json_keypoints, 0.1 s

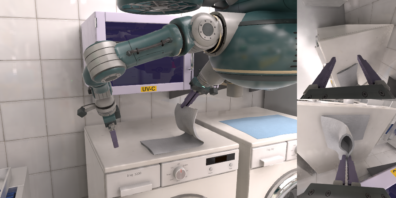R 389 16 167, 50 33 -80, 0 92 39, 5. L 341 348 90, 45 -24 -86, 88 0 47, 71. Camera -519 545 394, 91 -36 -18, -37 -93 -1
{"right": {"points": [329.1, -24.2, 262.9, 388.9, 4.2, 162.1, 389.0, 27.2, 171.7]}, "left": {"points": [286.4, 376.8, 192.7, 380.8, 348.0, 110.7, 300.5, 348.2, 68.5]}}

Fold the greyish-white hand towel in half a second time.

{"right": {"points": [330.4, 20.8, 246.0, 390.4, 53.9, 147.0, 390.3, 72.2, 155.1]}, "left": {"points": [286.1, 377.3, 192.7, 380.5, 348.4, 110.7, 300.2, 348.6, 68.4]}}
